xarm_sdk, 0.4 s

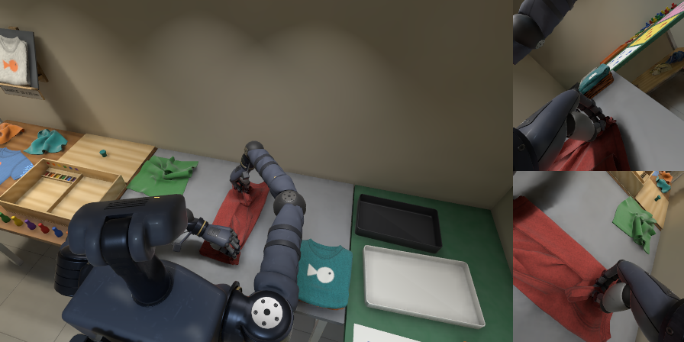R 630 11 70, 2 -30 -95, -6 95 -30, 0, tips 16 44 122, 21 57 125, 5 56 125, -13 52 122, -28 54 109. L 354 -25 38, -2 -44 -90, 4 90 -44, 0, tips 16 -42 123, 21 -57 126, 4 -54 125, -13 -49 122, -28 -51 109. Base. Camera -121 -270 1020, 66 20 -72, 27 -96 -2
right.set_servo_cartesian([630.4, 11.3, 70.4, -162.6, -0.2, -176.4])
right.set_gripper_position(0)
right.move_thumb(16.2, 44.4, 121.7)
right.move_index(21.1, 57.2, 125.3)
right.move_middle(4.6, 56.0, 124.5)
right.move_ring(-12.7, 52.2, 121.7)
right.move_little(-28.1, 54.3, 109.0)
left.set_servo_cartesian([353.6, -25.4, 38.1, -154.0, 0.0, 177.3])
left.set_gripper_position(0)
left.move_thumb(16.5, -42.3, 123.0)
left.move_index(20.8, -57.0, 125.9)
left.move_middle(4.2, -54.2, 125.4)
left.move_ring(-12.7, -49.4, 121.9)
left.move_little(-27.9, -50.9, 108.9)
base.move(0.0, 0.0, 0.0)

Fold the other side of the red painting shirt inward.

right.set_servo_cartesian([631.1, 21.8, 50.1, -160.5, 0.0, -172.9])
right.set_gripper_position(4)
right.move_thumb(17.2, 56.2, 116.7)
right.move_index(20.3, 46.8, 121.3)
right.move_middle(3.9, 53.0, 123.4)
right.move_ring(-12.7, 52.8, 121.7)
right.move_little(-28.0, 54.2, 109.0)
left.set_servo_cartesian([353.8, -21.9, 30.0, -151.2, 0.1, 178.3])
left.move_thumb(17.5, -56.6, 117.1)
left.move_index(20.0, -44.6, 121.2)
left.move_middle(4.1, -49.4, 123.2)
left.move_ring(-12.7, -49.3, 121.9)
base.move(0.2, 0.0, 0.0)
